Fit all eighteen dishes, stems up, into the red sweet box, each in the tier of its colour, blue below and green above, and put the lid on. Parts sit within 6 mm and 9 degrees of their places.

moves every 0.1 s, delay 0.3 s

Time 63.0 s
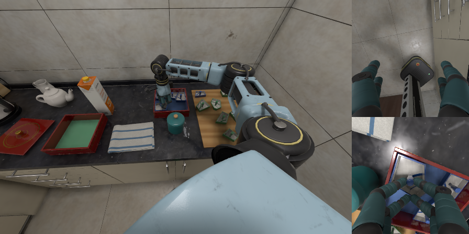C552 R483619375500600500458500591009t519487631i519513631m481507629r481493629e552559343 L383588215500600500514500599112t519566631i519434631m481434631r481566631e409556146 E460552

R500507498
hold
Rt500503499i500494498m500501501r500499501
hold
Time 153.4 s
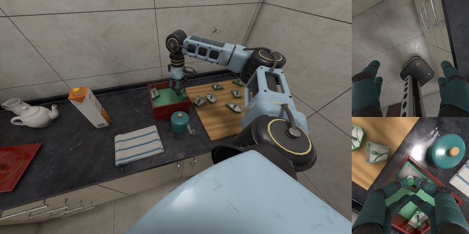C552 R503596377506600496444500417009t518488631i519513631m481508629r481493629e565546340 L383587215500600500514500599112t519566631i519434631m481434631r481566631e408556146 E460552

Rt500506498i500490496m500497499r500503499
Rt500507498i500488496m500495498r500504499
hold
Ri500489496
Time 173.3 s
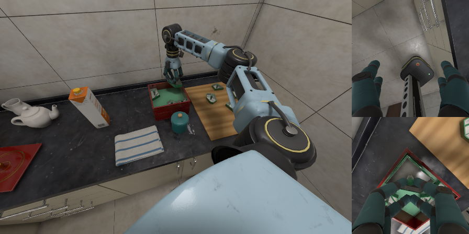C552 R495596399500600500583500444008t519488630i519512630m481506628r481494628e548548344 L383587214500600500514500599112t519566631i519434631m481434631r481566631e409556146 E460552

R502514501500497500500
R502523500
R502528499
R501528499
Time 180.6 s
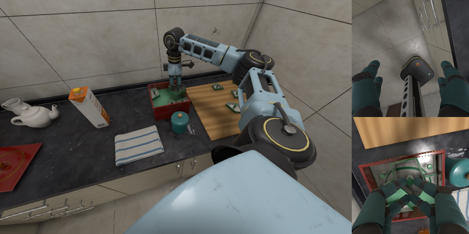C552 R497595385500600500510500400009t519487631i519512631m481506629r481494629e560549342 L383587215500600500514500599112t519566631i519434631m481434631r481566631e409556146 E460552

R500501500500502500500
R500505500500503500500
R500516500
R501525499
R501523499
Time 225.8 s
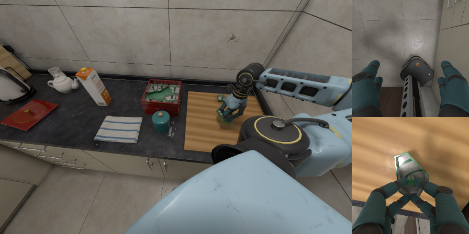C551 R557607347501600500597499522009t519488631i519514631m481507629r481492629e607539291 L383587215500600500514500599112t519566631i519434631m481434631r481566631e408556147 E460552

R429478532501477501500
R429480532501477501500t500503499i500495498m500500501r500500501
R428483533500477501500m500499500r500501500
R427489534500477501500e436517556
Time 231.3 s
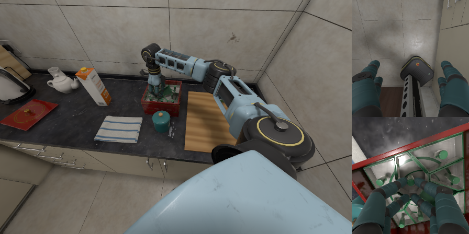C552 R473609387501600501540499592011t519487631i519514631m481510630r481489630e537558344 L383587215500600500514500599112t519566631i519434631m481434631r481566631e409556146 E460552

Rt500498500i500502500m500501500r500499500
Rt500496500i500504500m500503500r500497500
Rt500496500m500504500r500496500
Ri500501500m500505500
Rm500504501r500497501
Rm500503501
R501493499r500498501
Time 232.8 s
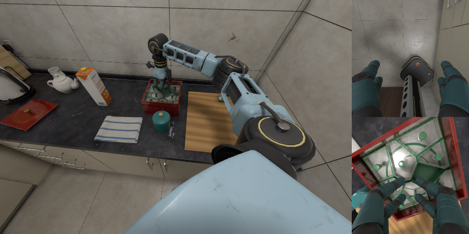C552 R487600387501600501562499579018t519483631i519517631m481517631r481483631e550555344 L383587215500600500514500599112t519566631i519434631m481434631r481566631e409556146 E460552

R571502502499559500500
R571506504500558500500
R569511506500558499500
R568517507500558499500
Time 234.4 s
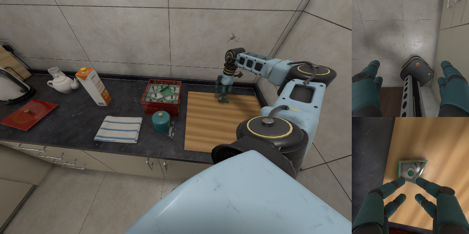C552 R570617396499600500520500402018t519483631i519517631m481517631r481483631e590549324 L383587215500600500514500599112t519566631i519434631m481434631r481566631e408556146 E460552

hold
hold
hold
R499499498
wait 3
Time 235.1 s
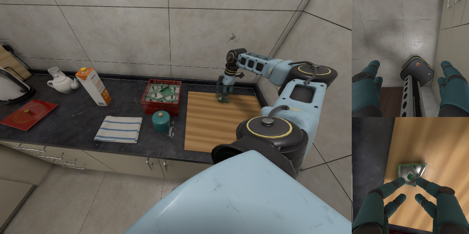C552 R571617396500600500520500402018t519483631i519517631m481517631r481483631e590549324 L383587215500600500514500599112t519566631i519434631m481434631r481566631e408556146 E460552

R500506499t500498500i500502500m500502500r500497500
R501513499
R501518499m500502500r500498500
R501517499
R501511499
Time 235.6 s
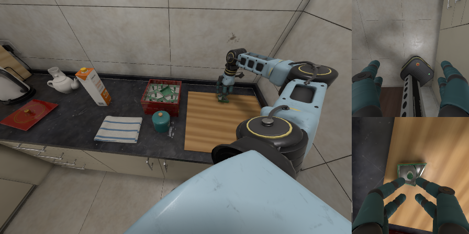C552 R570618396500600500520500402020t519482631i519518631m481518631r481482631e590549324 L383587215500600500514500599112t519566631i519434631m481434631r481566631e408556146 E460552

hold
hold
hold
Rt500506500i500494500m500495500r500506500
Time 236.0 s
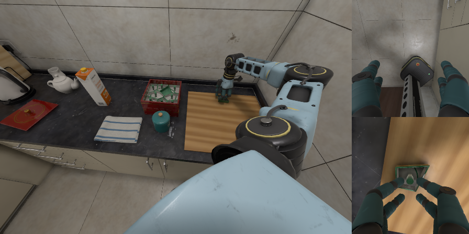C552 R571623396500600500520500402022t519481631i519519631m481519631r481481631e589550325 L383587215500600500514500599112t519566631i519434631m481434631r481566631e408556146 E460552

hold
Rt500506500i500494500m500495500r500506500
Rt500502499i500498499m500498499r500502499
R500497499t500505498i500493497m500494498r500507497
R500486499t500508497i500488495m500489496r500511496
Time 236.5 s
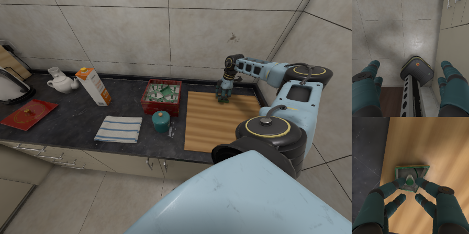C552 R571624396500600500520500402013t519486631i519515631m481515631r481485631e589550325 L383587215500600500514500599112t519566631i519434631m481434631r481566631e408556146 E460552

R497473499500499500500t500510496i500485493m500487494r500513494
R483461498500491500500
R466455496500480500500t500508497i500487495m500495498r500505498
R449460495500466500500t500507497i500488495r500504498
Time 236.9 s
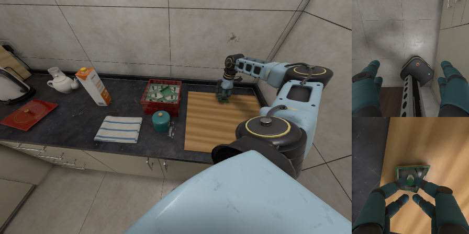C552 R571622396500600500520500402009t519488631i519513631m481508629r481493629e590549324 L383587215500600500514500599112t519566631i519434631m481434631r481566631e408556146 E460552

R437468493500455500500i500488496m500496499
R432475493500448500500t500506498i500489496m500497499r500503499
R431477493500445500500e476507521
R431478494500444501500e471505523 Le500502499
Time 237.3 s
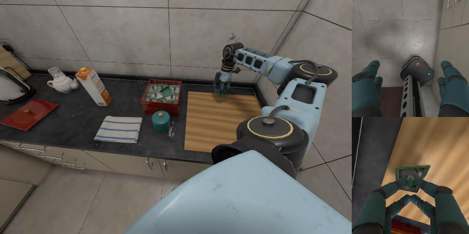C552 R559608395500600500543500410009t519488631i519513631m481507628r481494628e588549326 L383587215500600500514500599112t519566631i519434631m481434631r481566631e408556146 E460552

R432479494499444501500t500506498i500490496m500498499r500502499
R432480496500444501500t500505498i500491496
R432483497500444501500i500491497m500499500r500501500
R431489499500445501500i500492497
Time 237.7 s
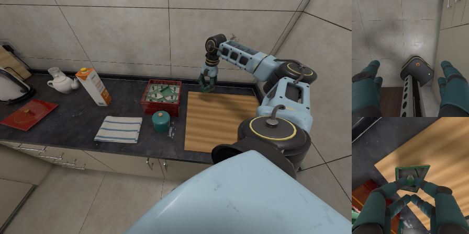C552 R536601393500600500588500453009t519488631i519513631m481507628r481494628e580552333 L383588215500600500514500599112t519566631i519434631m481434631r481566631e408556146 E460552

R431494501500445501500
R431497502500446501500
R433499502500449501500
R442499501500462500500t500504498m500499499r500501499
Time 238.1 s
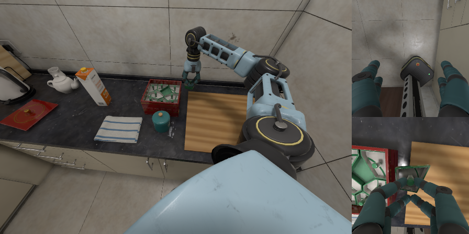C552 R513596393500600500599500515009t519488631i519513631m481508629r481493629e564553341 L383587215500600500514500599112t519566631i519434631m481434631r481566631e408556146 E460552

R455499501501476500500i500493497
R473499500501489501500
Rt500506498i500490496m500497499r500503499
Rt500508497i500487495m500494498r500506498
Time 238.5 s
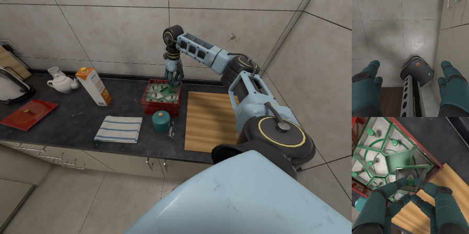C552 R492596394501600499577500563009t519487631i519513631m481508629r481493629e547553344 L383587215500600500514500599112t519566631i519434631m481434631r481566631e409556146 E460552

Rt500509497i500486494m500493497r500507497
hold
Ri500487495m500495498
Rt500508497i500488495r500505498
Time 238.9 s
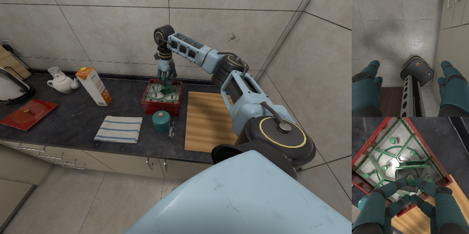C552 R487595394500600500573500568009t519488630i519513631m481507628r481494628e544553345 L383587214500600500514500599112t519566631i519434631m481434631r481566631e409556146 E460552

Rt500507498i500489496m500497499r500504499
R502500500t500506498i500490496r500503499
Rm500498499r500502499
Rt500505498i500492497m500499499r500501499
Rm500500499r500500499
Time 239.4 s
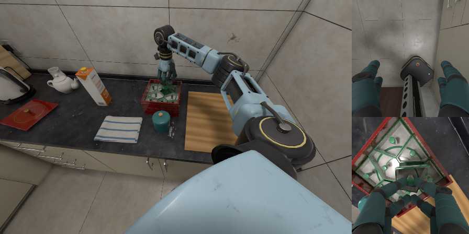C552 R487595394500600500573500568009t519488631i519513631m481507629r481494629e544553345 L383587215500600500514500599112t519566631i519434631m481434631r481566631e409556146 E460552

Rt500504499i500493498m500501500r500499500
Rm500499500
Rt500505498i500491497m500498500r500502500
R501501499
R501505498500502500500i500492497m500499500r500501500
R501512498t500504499i500493498m500501500
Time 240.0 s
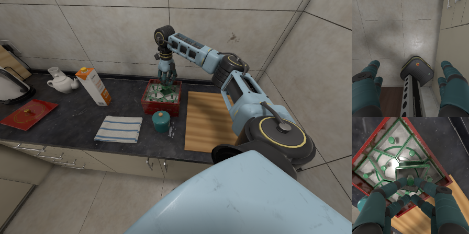C552 R487596394500600500573500568009t519487631i519513631m481508629r481493629e545553345 L383587215500600500514500599112t519566631i519434631m481434631r481566631e409556146 E460552

R501520498500502500500i500494498r500499500
R500524499t500503499
R501525499i500495498m500501501r500498501
R501521500m500502501
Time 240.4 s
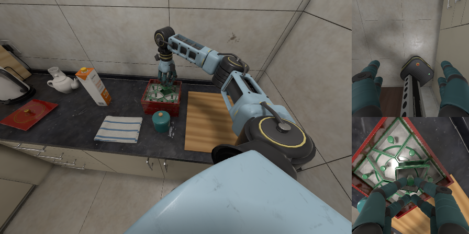C552 R487598394500600500574500567009t519487631i519513631m481508629r481493629e545554345 L383587215500600500514500599112t519566631i519434631m481434631r481566631e409556146 E460552

R501518499
R501513499t500503499r500499500
R500509499t500502499i500496498
R501505499r500499500
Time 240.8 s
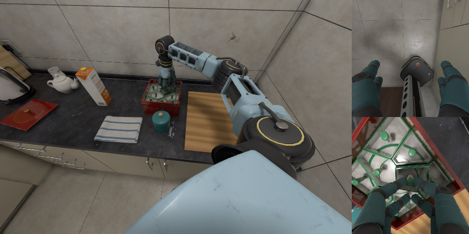C552 R488606394500600500575500566010t519487631i519513631m481510630r481492630e545557344 L383587215500600500514500599112t519566631i519434631m481434631r481566631e409556146 E460552

Rt500503499i500495498
Rt500505498i500493497m500498499r500502499
Rt500506498i500491497m500496498r500504498
Rm500495498r500505498
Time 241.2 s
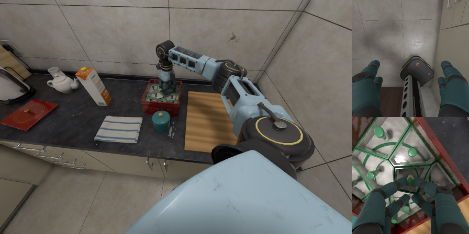C552 R487609394500600500575500566010t519487631i519513631m481510630r481491630e545558344 L383587215500600500514500599112t519566631i519434631m481434631r481566631e409556146 E460552

Ri500490496
Rt500505498i500492497m500498499r500502499
Rt500502499i500497499m500499500r500501500
Rt500499500i500501500m500502500r500498500
Rt500497500i500503500m500504500r500496500
Rt500497500i500503500r500496500
hold
R501498500m500503501r500496501
R501486499t500499500m500504502r500495502
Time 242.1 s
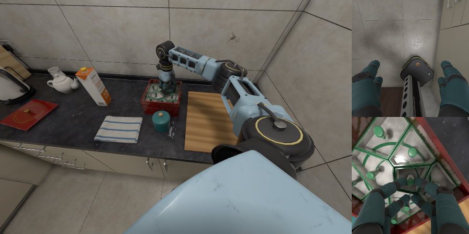C552 R487609394500600500575500566015t519484631i519516631m481511629r481490629e546558344 L383587215500600500514500599112t519566631i519434631m481434631r481566631e409556146 E460552

R504473496m500505502r500495502
R519465483
R537466469r500497501
R552473456
R560479449
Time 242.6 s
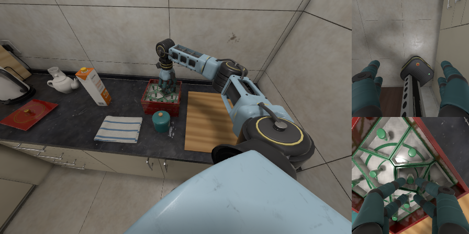C552 R488605393500600500575500567017t519483631i519517631m481515630r481485630e548556344 L383587215500600500514500599112t519566631i519434631m481434631r481566631e409556146 E460552

R563484446
R563486446499499499500
R563486446
R562486445
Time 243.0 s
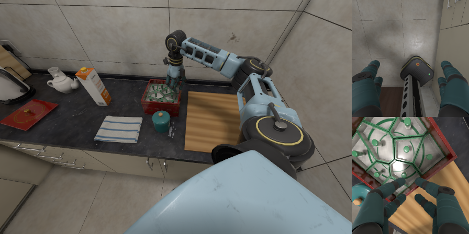C552 R504596380499600501575500566017t519483631i519517631m481516631r481483631e571553338 L383587215500600500514500599112t519566631i519434631m481434631r481566631e408556146 E460552

R562486445e557480442
R560487447e550484437
R551489455
R539492465
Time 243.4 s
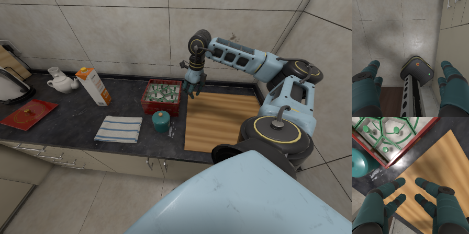C552 R524591362500600502574499567017t519483631i519517631m481516631r481483631e592546322 L383587215500600500514500599112t519566631i519434631m481434631r481566631e408556146 E460552

R523496478
R511498489
hold
hold
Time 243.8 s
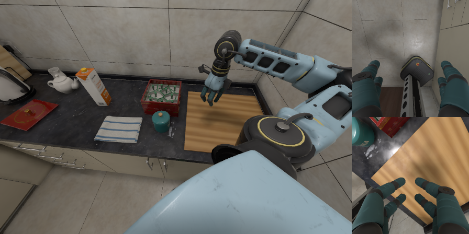C551 R540588348499600501574500567017t519483631i519517631m481516631r481483631e603543305 L383587215500600500514500599112t519566631i519434631m481434631r481566631e408556147 E460552

R501500500
hold
B501501500
B504505499
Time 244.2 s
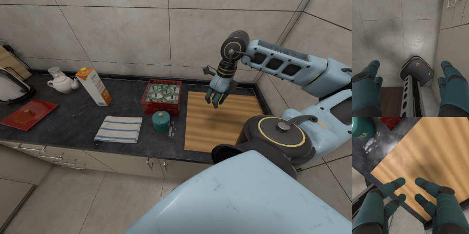C552 R541588347500600500574500567017t519483631i519517631m481516631r481483631e604543304 L383587215500600500514500599112t519566631i519434631m481434631r481566631e408556147 E460552

B508511498
B513518496
B518524495
B522529494
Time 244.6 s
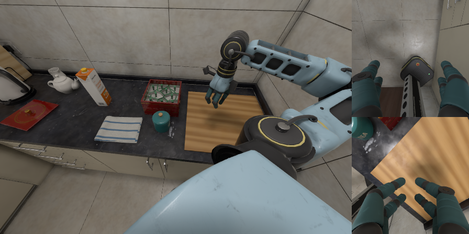C552 R541588347500600500574500567017t519483631i519517631m481516631r481483631e602543304 L382587215500600500514500599112t519566631i519434631m481434631r481566631e406556147 E460552

B526534493
B529539491
B533543490
B536547490
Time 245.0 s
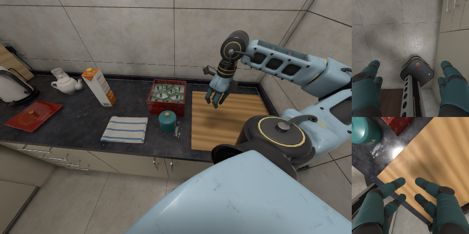C552 R541588347500600500574500567017t519483631i519517631m481516631r481483631e601543303 L383587215500600500514500599112t519566631i519434631m481434631r481566631e405556147 E460552

B539551490
B541555489
B543557488
B545559487
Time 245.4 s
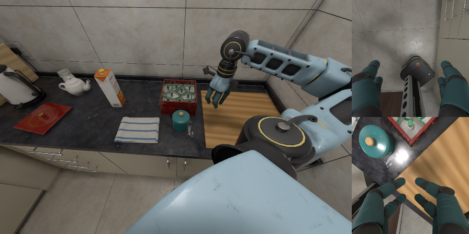C552 R541588347500600500574500567017t519483631i519517631m481516631r481483631e600543303 L382587215500600500514500599112t519566631i519434631m481434631r481566631e404556147 E460552

B546560487
B547561487
B547561487
B547560486
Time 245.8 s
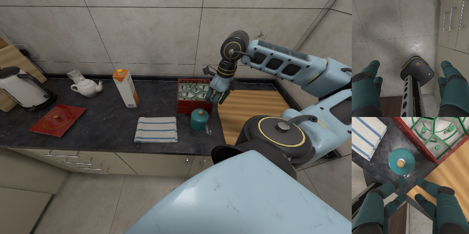C551 R541588347500600500574500567017t519483631i519517631m481516631r481483631e600543303 L383587215500600500514500599112t519566631i519434631m481434631r481566631e404556147 E460552

B546559487
B544558488
B542556488
B541553488
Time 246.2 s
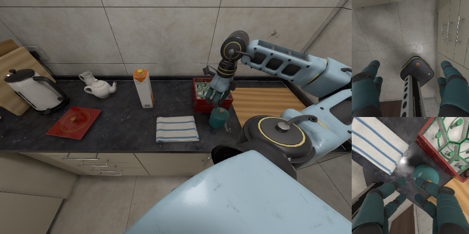C551 R542588347500600500574500567017t519483631i519517631m481516631r481483631e600543303 L383588215500600500514500599112t519566631i519434631m481434631r481566631e404556147 E460552

B538550489
B535547490
B532542491
B529537492
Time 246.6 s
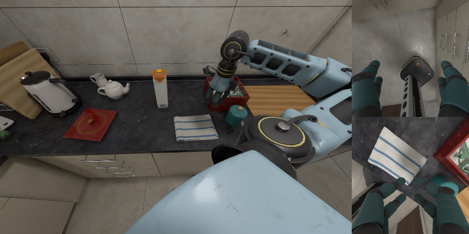C551 R542588347500600500574500567017t519483631i519517631m481516631r481483631e601543304 L383588215500600500514500599112t519566631i519434631m481434631r481566631e405556147 E460552

B524532494
B520527494
B516521495
B511515497
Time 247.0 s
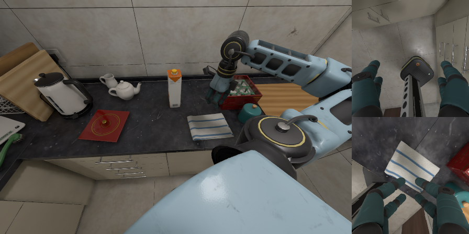C552 R542588347500600500574500567017t519483631i519517631m481516631r481483631e602543303 L383588215500600500514500599112t519566631i519434631m481434631r481566631e407556147 E460552

B506509499
hold
hold
hold
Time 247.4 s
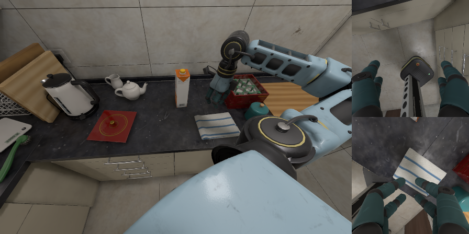C552 R542588347500600500574500567017t519483631i519517631m481516631r481483631e604543303 L383588215500600500514500599112t519566631i519434631m481434631r481566631e409556146 E460552

hold
hold
hold
hold
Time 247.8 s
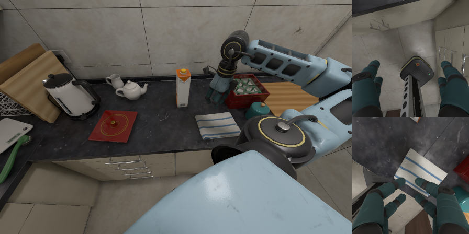C552 R541588347500600500574500567017t519483631i519517631m481516631r481483631e603543304 L383587215500600500514500599112t519566631i519434631m481434631r481566631e408556147 E460552

hold
R488503499500502500500t500491500i500509500m500509500r500491500
R473506498499506499500t500489500i500511500m500512500r500489500
R451511497498516498500
R435514497497526498500
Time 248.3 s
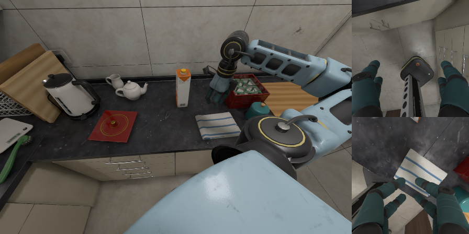C552 R541588347500600500574500567018t519483631i519517631m481517631r481483631e603543304 L383587215500600500514500599112t519566631i519434631m481434631r481566631e408556147 E460552

R424517496495534498500
R420517496495538498500i500501500r500499500
R418518495494540498500
R418518496494541499500e432520545
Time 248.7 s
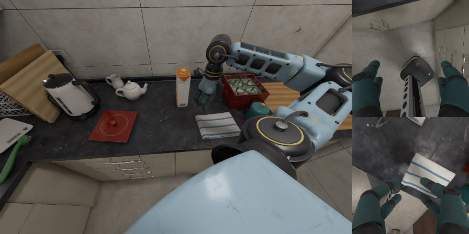C552 R525591346502600497586500552038t519473631i519527631m481528631r481473631e592546322 L383587215500600500514500599112t519566631i519434631m481434631r481566631e408556147 E460552

R418518496494541500500
R419517498494541501500
R419517499494541502500
R419517499494542503500
